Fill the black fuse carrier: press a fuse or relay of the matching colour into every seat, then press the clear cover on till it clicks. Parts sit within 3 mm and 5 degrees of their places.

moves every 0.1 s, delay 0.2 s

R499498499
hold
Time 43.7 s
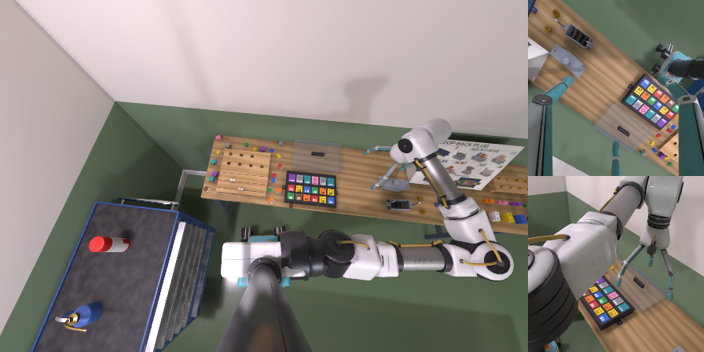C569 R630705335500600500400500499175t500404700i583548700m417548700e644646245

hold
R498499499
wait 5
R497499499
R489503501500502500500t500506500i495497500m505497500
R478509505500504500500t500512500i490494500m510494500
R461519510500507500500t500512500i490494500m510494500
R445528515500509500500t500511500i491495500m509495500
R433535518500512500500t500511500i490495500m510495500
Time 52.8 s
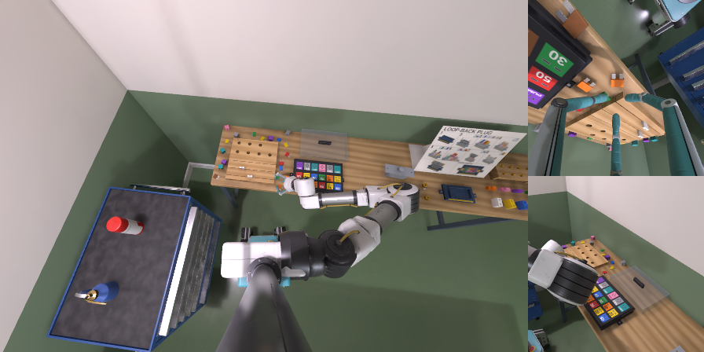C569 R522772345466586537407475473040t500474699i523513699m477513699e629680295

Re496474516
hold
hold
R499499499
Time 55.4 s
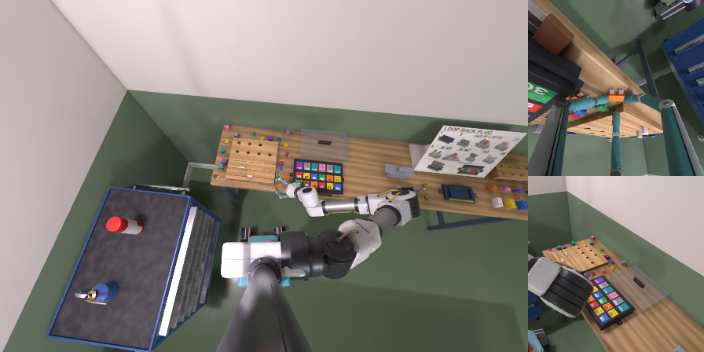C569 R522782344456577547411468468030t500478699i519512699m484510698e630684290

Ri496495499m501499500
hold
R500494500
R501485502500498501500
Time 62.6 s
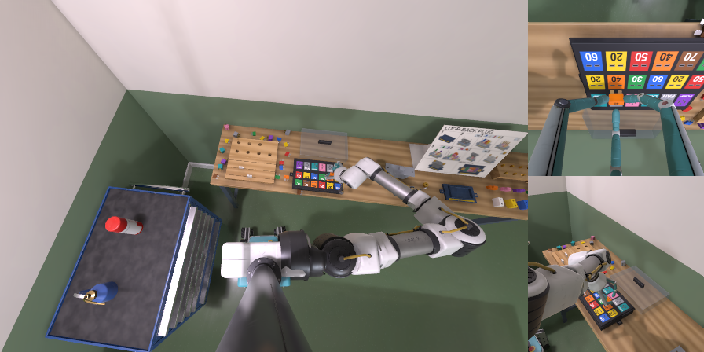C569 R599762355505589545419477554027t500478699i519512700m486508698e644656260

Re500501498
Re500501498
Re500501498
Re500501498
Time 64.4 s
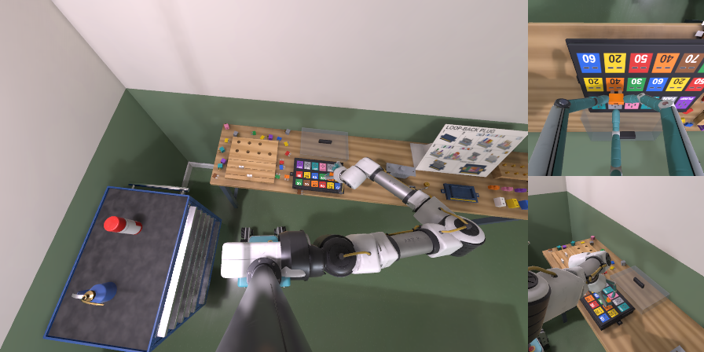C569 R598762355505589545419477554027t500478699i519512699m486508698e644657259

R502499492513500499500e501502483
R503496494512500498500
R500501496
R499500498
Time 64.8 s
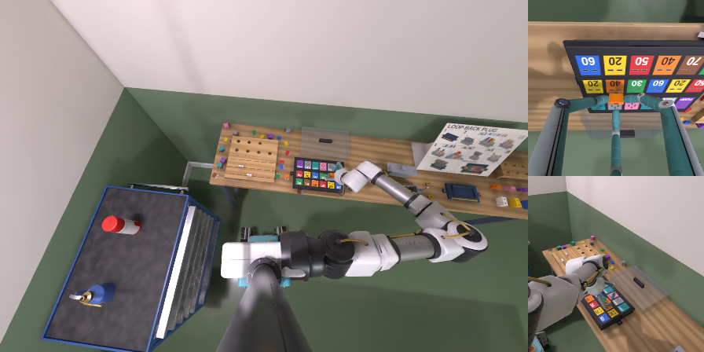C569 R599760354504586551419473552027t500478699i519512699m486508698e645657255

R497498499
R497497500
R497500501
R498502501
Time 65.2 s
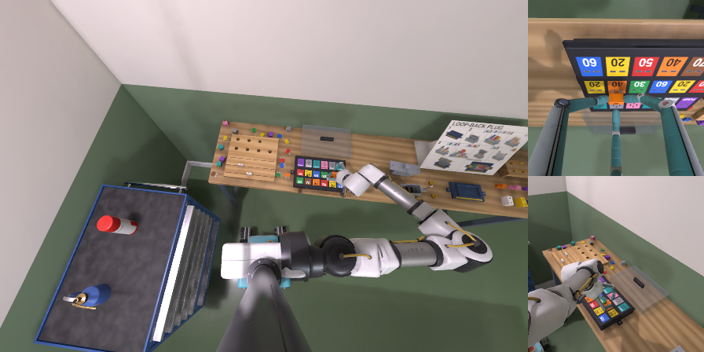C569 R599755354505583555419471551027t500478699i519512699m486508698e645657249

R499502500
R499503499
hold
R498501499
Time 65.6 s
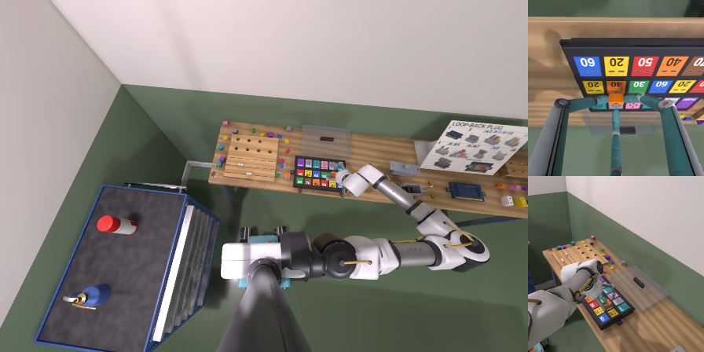C569 R599756354505583555419471551027t500478699i519512699m486508698e645659249

hold
Ri497494499
hold
hold
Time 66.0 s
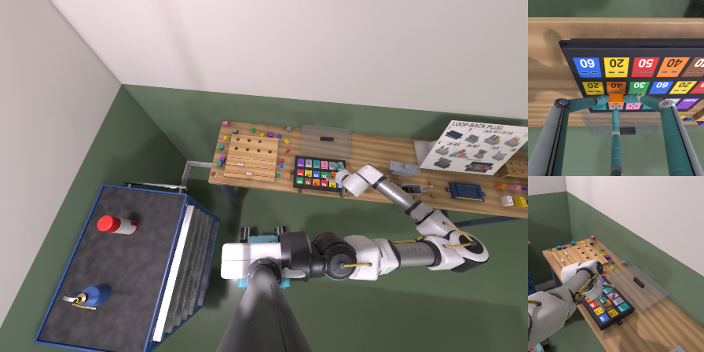C569 R599757354505583555419471551027t500478699i519512699m486508698e645660249

hold
Rt500506498i495493498m502499499
hold
R498501500i494492498e499508494
R498502500t500505499e499509495
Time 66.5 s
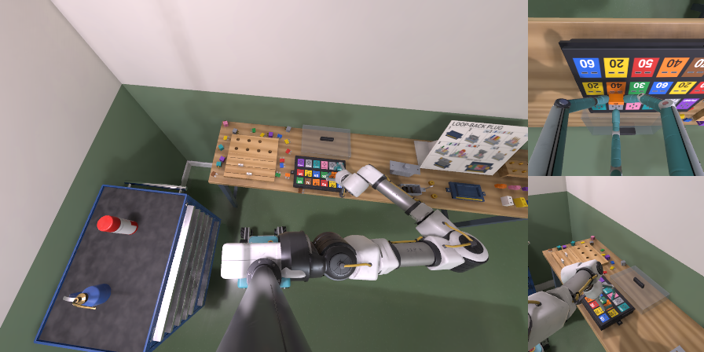C569 R599757354505583555419471551027t500479699i519512699m487508698e645660249

R499503500500500500500
R499504499t500506499i492491497m502499500
R500505498t500508498i491490497m504498499
R500505498t500509498i490489496m505497498
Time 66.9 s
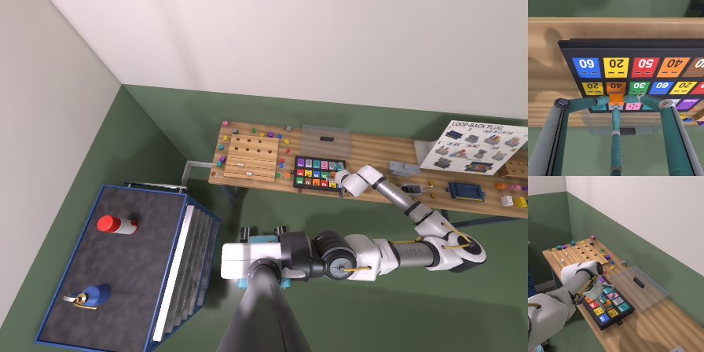C569 R599757354505583556419471551025t500479699i519512699m488507697e645662249

Rt500510498i488487496m506497498
R499503499t500511497i487486495m505497498
Rt500511497i487484495m504497499
Rm503498499
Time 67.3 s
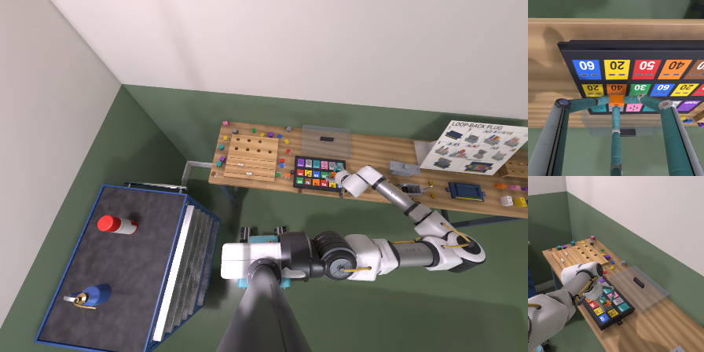C569 R599759354505583555419471551019t500480699i517513699m494504695e645662249

hold
hold
R499501499t500506498i493491497m502499499
Rt500501500i499499500m501500500
R499500499t500499500i501500500m499500500
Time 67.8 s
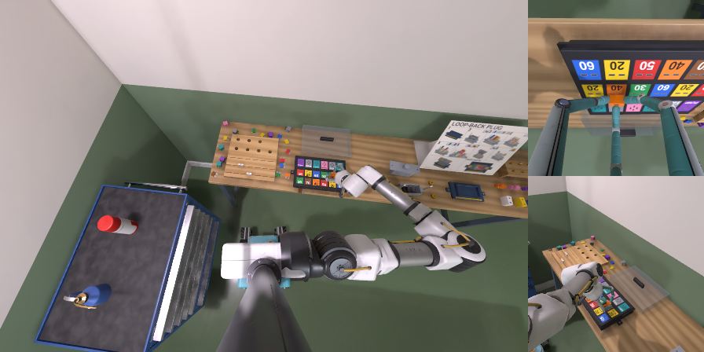C569 R599759354505583555419471551019t500480699i517513699m494503695e645661249

Rt500498500i501500500m498501500
R499499500t500498500i502500500m498501500
Rm498501500
R498498500t500499500
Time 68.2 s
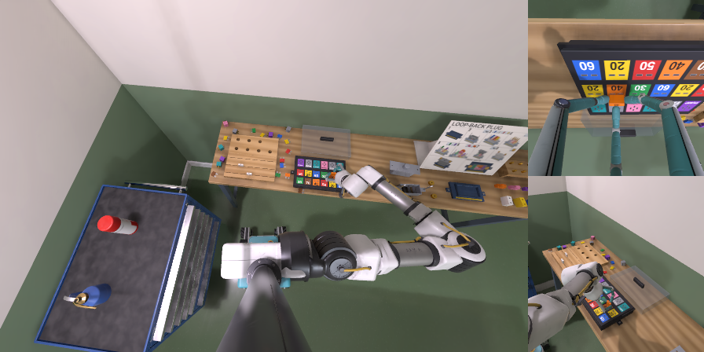C569 R599759354505583555419471551022t500478699i518514699m493504695e645661249

R498498499t500501500
R498495499499500500500
R498492500497500500500m497502501
R499488501491500501500i499499500
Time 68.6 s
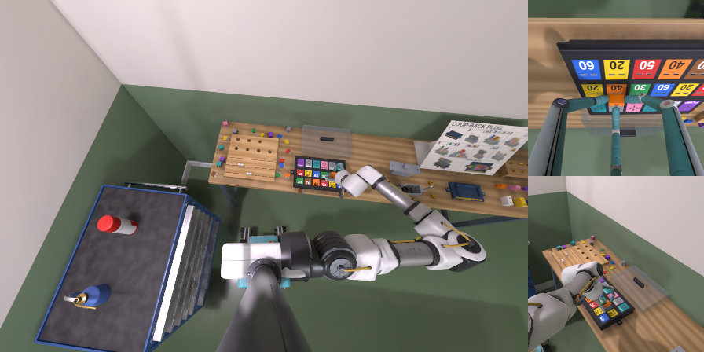C569 R599759354505583555419471551025t500477699i520514699m492505695e645661249

R499486503485500501500
R499486504478500501500
R498487506475500502500
R498491506474500502500m498501500
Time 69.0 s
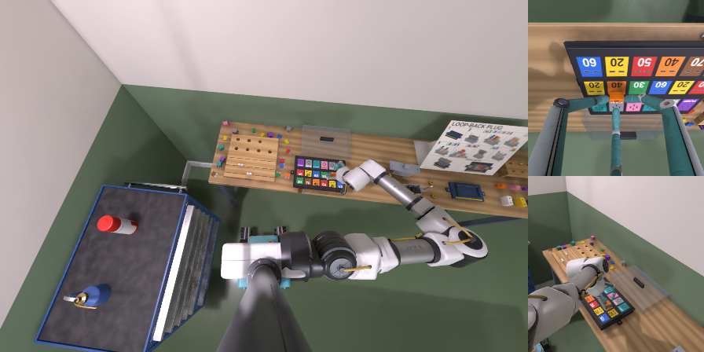C569 R599756354505589546419476554027t500478699i520514699m489506696e644659252

R498495505476500502500t500499501i501499500m494504502
R498497503483500502500m493504502
R498498501490500501500t500498500m494504502
Rt500499500m496502501
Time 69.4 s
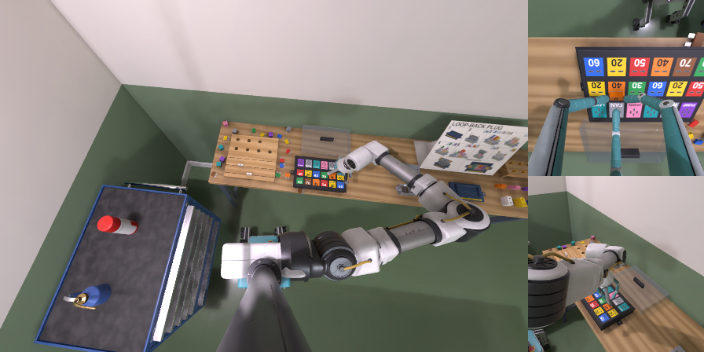C569 R599754354503598519420491559030t500477699i520513699m485509698e642648269

Ri501500500
Re505522489
hold
Rt500505500i495497500m504498501
R499500498t500511500i491494500m509495501
Rt500509498i489493497m511494497e502507496
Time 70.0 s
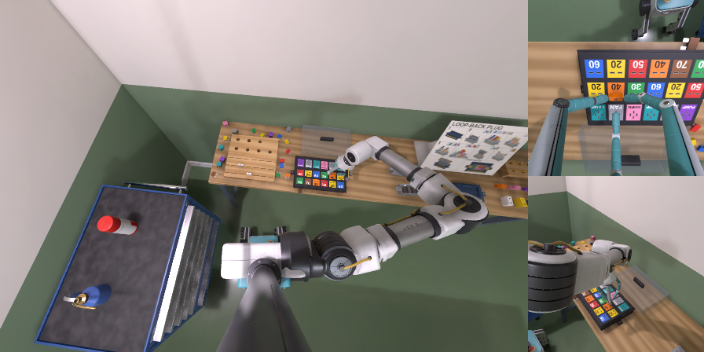C569 R599754354502599513420493559035t500476699i521512699m480512699e640645275

R498501498t500501500i499500500m501499500
Rt500501501i499500501m500500501
Rt500513496i486492495m515491495e502507494
R499501498t500501500i500499500m501499500
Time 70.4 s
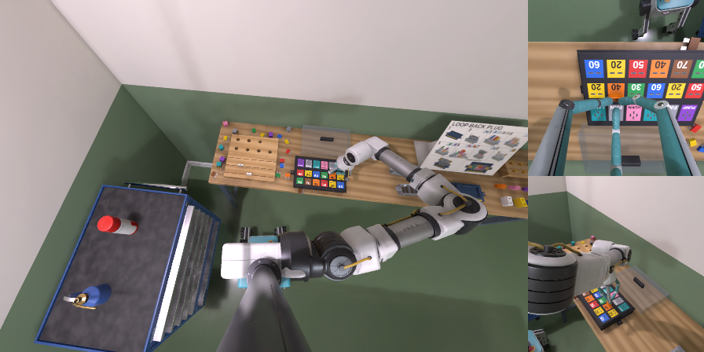C569 R599755353502599514420493559014t500486698i511506698m489506698e641646274

R499505498t500497501i503501501m497502501
R499510498501500500500
R499513499
R499514498i502502502
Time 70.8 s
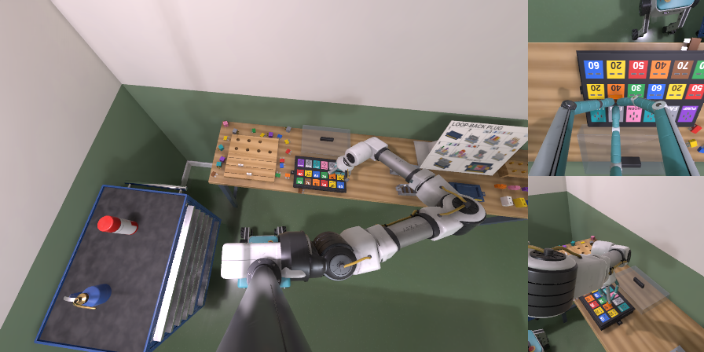C569 R599756353502599514420493559011t500487699i510505698m490506699e641647275

Rt500499501e502512498
Rt500500501i499500501m504498499
Rt500505499i494497498m509494497
Rt500509497i488493495m514492494
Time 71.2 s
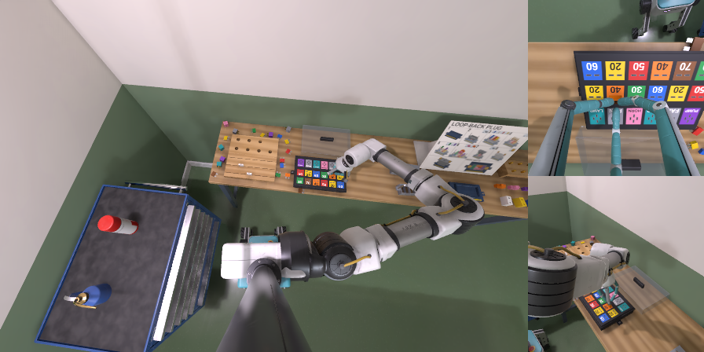C568 R599757354502599515420493559010t500489698i509505698m489507699e642649275

Rt500506498i492495497m509495496
R499505500t500502500i496497499m505498498
R499496500t500496502i502501501m499501500
R496487501500498500500t500486503i512507503m489507502e502504495
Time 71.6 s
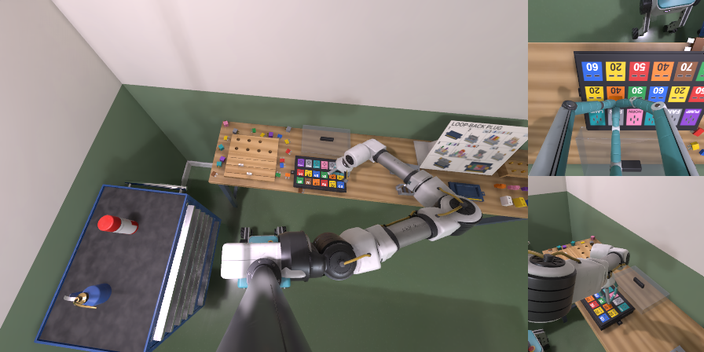C569 R599758354502599514420493559000t500494696i504503696m495502697e641650275

R482482511500491500500t500480503i519511503m482511502e498503508
R464481523500482500500t500484502i516509502m484510502e491500528
R447486535499474500500m491505501e481494550
R436492543499469500500
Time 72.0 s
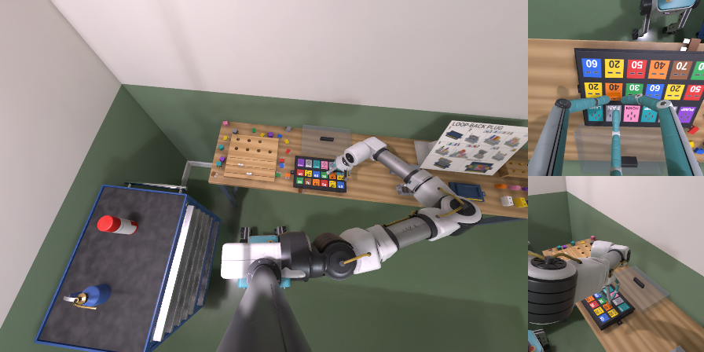C569 R596754355501599514417493555032t500477699i519511699m481511699e641650274

R432496546499467501500
R431496547500466501500
R432496546501466501500
R432497547502466501500e457501556
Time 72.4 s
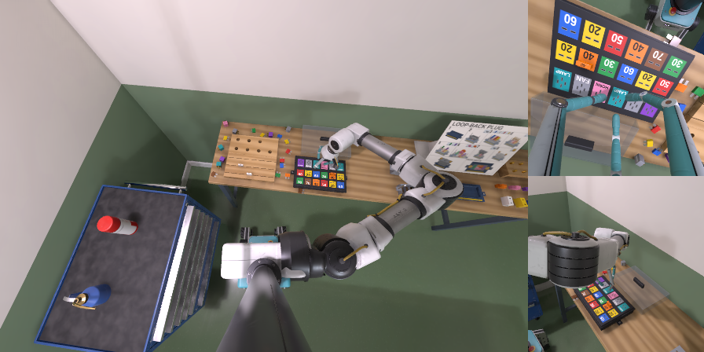C569 R577752368496599512403494525042t500472700i524514699m476514700e633648292

R432498546502466502500e454504552
R432497547503466502500
R436498544503468502500
R441497541503471502500
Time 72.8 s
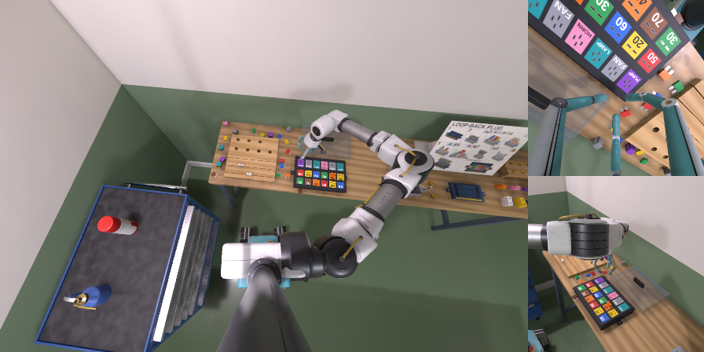C569 R555751384491599510401492486042t500472700i524514699m476514700e619647312

R456504529503478501500
R472510517502486501500
R487510508502493501500
R495506502
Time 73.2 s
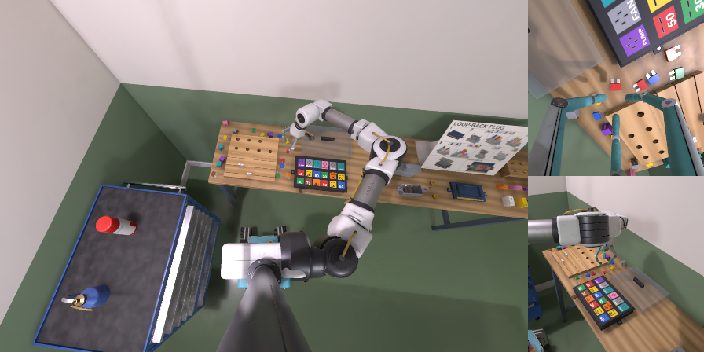C569 R537751396486599509411491455042t500472700i524514699m476514700e603651326

hold
hold
hold
hold
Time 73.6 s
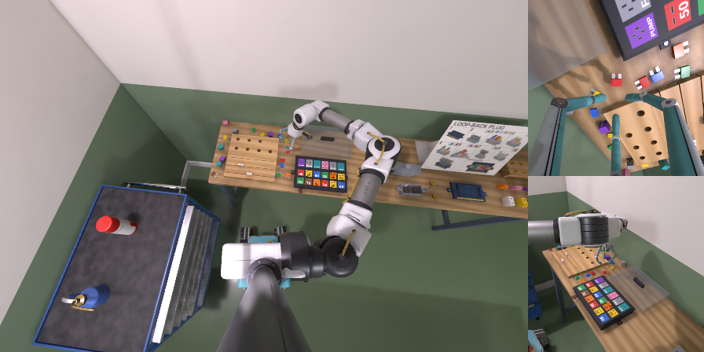C569 R535753398485598509412491453042t500472700i524514699m476514700e602652327

hold
hold
R500499498
hold
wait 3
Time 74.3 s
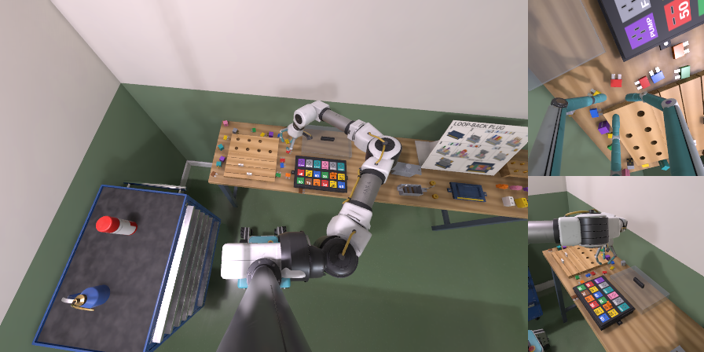C569 R535753397485598509412491453042t500472700i524514699m476514700e602652327

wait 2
Re506527496
Re507538494
Re507544492
Re504537493
Re502535494
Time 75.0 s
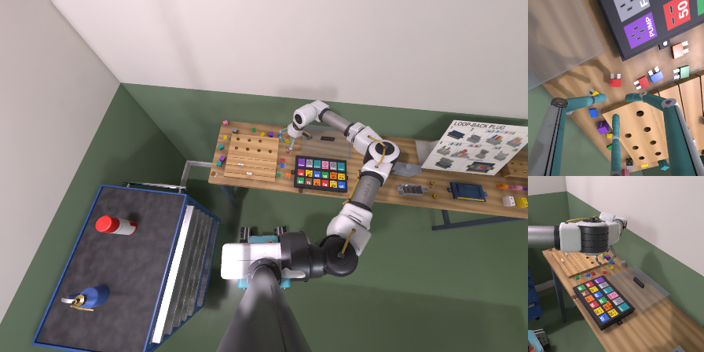C569 R535753397485598509412491453042t500472700i524514699m476514700e603657326

Re500535494
Re499535494
R499498499e497534494
Re495534494
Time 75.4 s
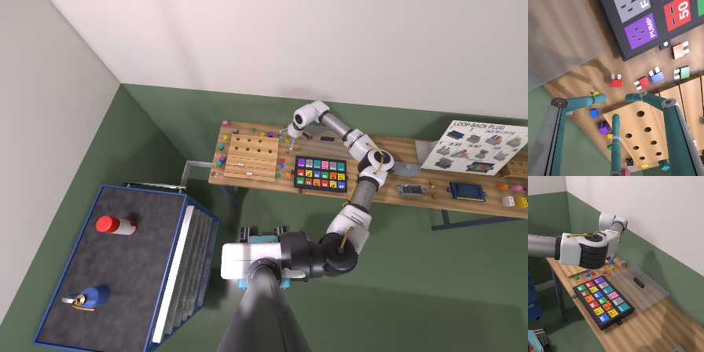C569 R535753397485598509412491453042t500472700i524514699m476514700e604672323

Re495527495
hold
hold
hold
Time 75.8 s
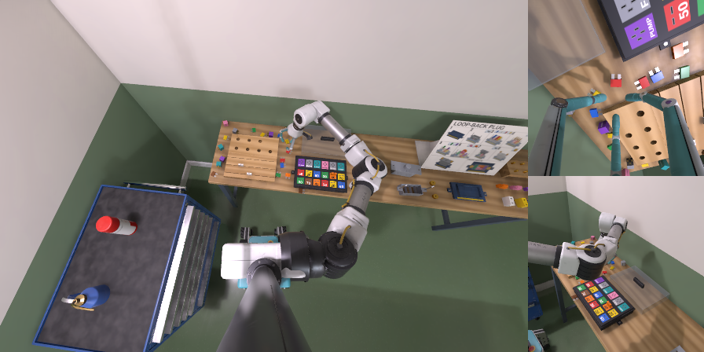C569 R535753397485598509412491453042t500472700i524514699m476514700e603681321

hold
R499506499
R500514499
R500524498500501499500
R500528498
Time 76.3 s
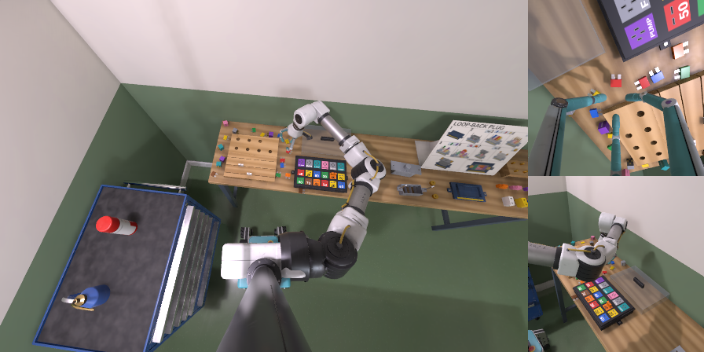C569 R535753397485598509412491453042t500472700i524514699m476514700e603681321

R500530498500502499500
R500529498
R499526499
R499521499
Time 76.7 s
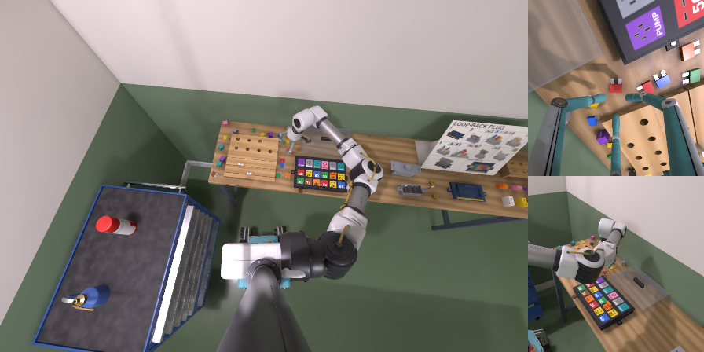C569 R536763397486599509412492454042t500472700i524514699m476514700e601686321

R499514499
hold
hold
hold
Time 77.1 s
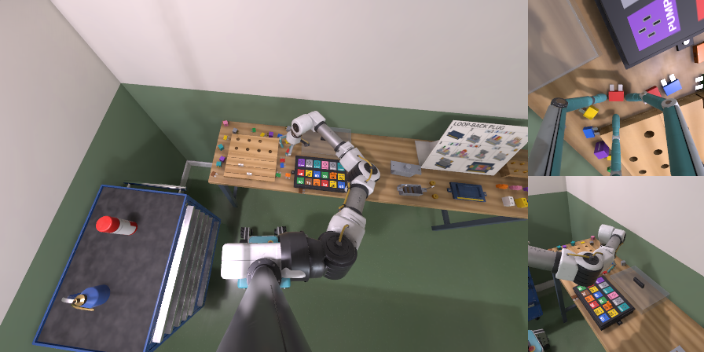C569 R536770397486599509411492455042t500473700i524514699m476514700e600688320

Rt500505500i496498500m504497500
hold
Rt500505500m505498500
hold
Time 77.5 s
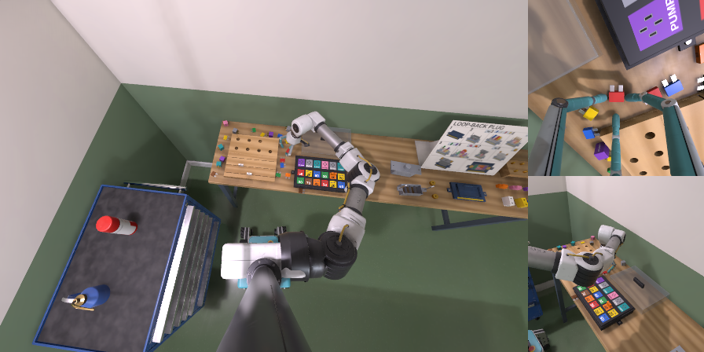C569 R536770397486599510411492455035t500476700i521512699m479511700e600688320

Rt500505499i495497499m505497499
hold
Rt500505499i495496499m504497499
hold
Ri496495499
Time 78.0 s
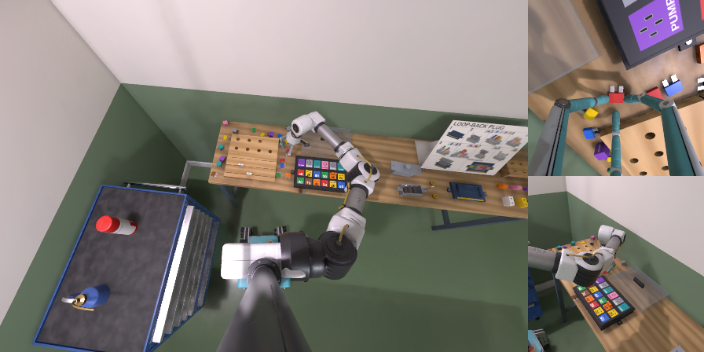C569 R536770397486599510411492455029t500478699i519512699m484509699e600688320

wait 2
R499490497500499501500
R500482494501496503500
R505474481503487511500
R509473466505477520500
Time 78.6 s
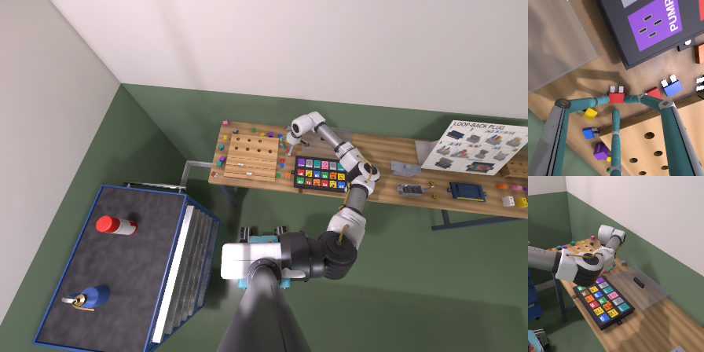C569 R536769397486599509412491454027t500479699i519512699m486508698e600688320

R514475455508470526500t500503500i497495499
R514478453510469529500t500503499m499501500
R510486463510475524500i497496499
R507496474507483517500t500502499i498497499m498501500
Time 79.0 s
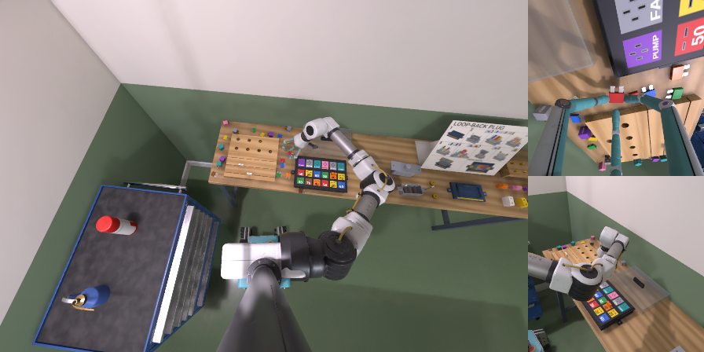C569 R537760385459591508433476430027t500479700i519512699m486508698e617689305

R507503486504491509500i496496499m499500500
R510505492t500504499i495495498m501499499
R509502496500499500500m502499499
R507498498500500496500
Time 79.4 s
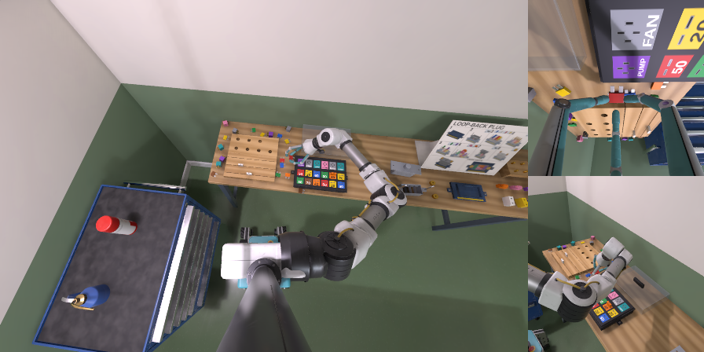C569 R538759378445583507448472419029t500478699i519512699m485509698e622691297

R504494498499500492500
R502491499499500489500
R503489498498500485500
R504490498498500483500
